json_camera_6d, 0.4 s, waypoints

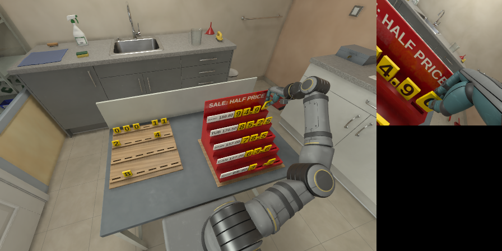R 386 -113 732, -6 55 83, -28 -81 51, 3, tips 12 29 104, 18 43 106, 3 45 105. Base. Head -17 46. Camera 697, 0 -70 -72
{"arm": {"position": [0.386, -0.113, 0.732], "rotation": [-0.958, 0.204, -0.200, -0.279, -0.811, 0.514], "gripper": 0.003, "thumb": [0.012, 0.029, 0.104], "index": [0.018, 0.043, 0.106], "middle": [0.003, 0.045, 0.105]}, "base": [0.000, 0.000, 0.000], "head": [-0.288, 0.799]}

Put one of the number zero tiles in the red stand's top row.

{"arm": {"position": [0.385, -0.113, 0.732], "rotation": [-0.958, 0.204, -0.200, -0.279, -0.811, 0.514], "gripper": 0.000, "thumb": [0.013, 0.035, 0.103], "index": [0.018, 0.044, 0.105], "middle": [0.003, 0.044, 0.105]}, "base": [0.000, 0.000, 0.000], "head": [-0.290, 0.799]}
